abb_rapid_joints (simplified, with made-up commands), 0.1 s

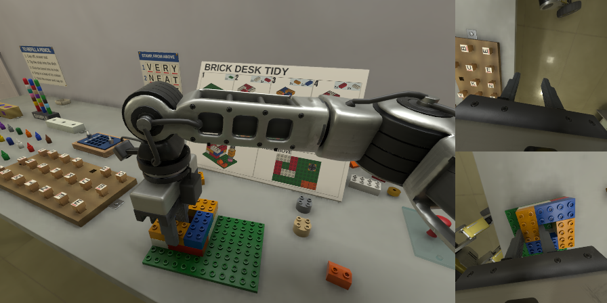R joints 97 0 -86 88 -83 94 13, 370 86 46, 0 0 -100, 97 -24 0, 30. L joints 128 81 -104 112 -75 110 -86, 339 379 123, 0 0 -100, -87 50 0, 44. Torso joints 218. Base. Head 0 30. Camera 129 0 336, 87 0 -50, 0 -100 0
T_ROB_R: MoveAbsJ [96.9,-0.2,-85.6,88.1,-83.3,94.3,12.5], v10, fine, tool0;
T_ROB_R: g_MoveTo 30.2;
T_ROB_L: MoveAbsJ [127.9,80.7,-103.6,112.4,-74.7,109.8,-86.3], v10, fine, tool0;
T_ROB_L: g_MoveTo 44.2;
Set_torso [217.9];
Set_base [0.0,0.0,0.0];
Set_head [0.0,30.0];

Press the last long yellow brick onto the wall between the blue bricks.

T_ROB_R: MoveAbsJ [95.9,-1.1,-87.2,87.2,-84.0,94.2,12.2], v80, fine, tool0;
T_ROB_R: g_MoveTo 0.0;
T_ROB_L: MoveAbsJ [127.8,80.5,-103.7,112.0,-74.7,109.8,-86.5], v20, fine, tool0;
Set_torso [216.8];
Set_head [-0.1,30.0];
